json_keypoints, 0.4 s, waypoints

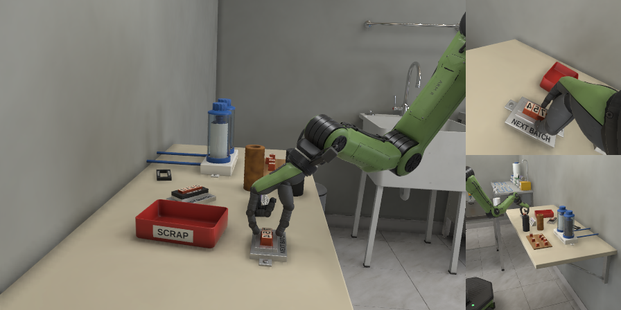R 582 -316 37, 14 14 -98, 73 -69 1, 18, tips 15 24 124, 15 70 125, 6 44 72, -10 40 65. Base. Camera 1110 226 376, -60 -76 -24, -79 62 4
{"arm": {"points": [565.7, -332.5, 154.8, 568.7, -302.8, 37.1, 596.1, -328.8, 37.2], "thumb": [14.5, 24.0, 124.3], "index": [15.3, 69.9, 125.2], "middle": [6.4, 43.7, 72.5], "ring": [-10.2, 40.4, 64.9]}, "base": [0.0, 0.0, 0.000]}

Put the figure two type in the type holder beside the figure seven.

{"arm": {"points": [565.1, -331.9, 163.6, 568.0, -302.3, 45.8, 595.6, -328.5, 46.0], "thumb": [14.7, 24.2, 124.3], "index": [15.2, 69.7, 125.1], "middle": [6.5, 43.6, 74.0], "ring": [-10.2, 40.5, 65.1]}}
